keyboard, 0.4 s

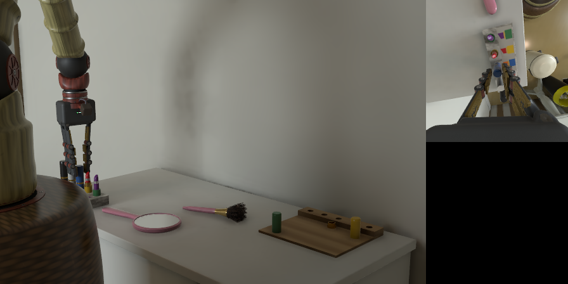R -360 390 1538, 0 100 1, -83 0 -56, 27. Base. Camera 477, 0 21 98, 100 1 0

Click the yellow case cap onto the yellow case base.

> d1 r10 s1
